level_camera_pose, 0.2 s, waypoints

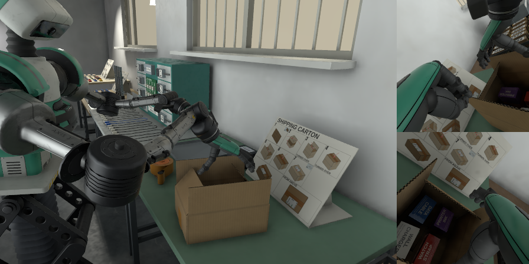R 87 378 749, 0 100 -1, 97 0 25, 96, tips 14 -34 110, 21 127 110, 4 127 111, -12 124 109, -30 117 92. L 41 317 899, 42 87 -26, -75 50 44, 0, tips 13 -44 121, 23 -50 126, 3 -50 126, -13 -51 122, -28 -53 110. Base. Camera 574, 0 31 95, 100 -1 0
R522594437500600499597500525096t500500500i500500500m500500500r500500500l500500500 L510579475542587474425550544000t500500500i500500500m500500500r500500500l500500500 B500500500

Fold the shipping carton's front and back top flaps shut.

R522595437t501497496i500503498m500503497r500506496l500505494 Lt500502500i500501500m500501500
